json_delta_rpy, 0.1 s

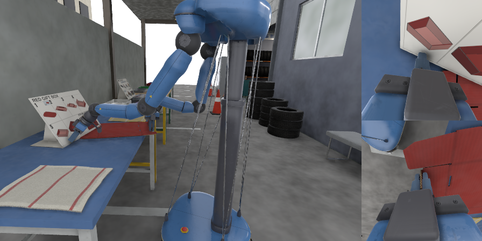R 427 -75 815, 4 3 -100, 76 65 5, 8. L 722 320 828, 55 33 -77, 51 -86 0, 0. Base. Camera -207 1075 1232, 33 -91 -26, -94 -35 3

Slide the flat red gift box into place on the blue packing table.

{"right": {"grip": 0.06}}
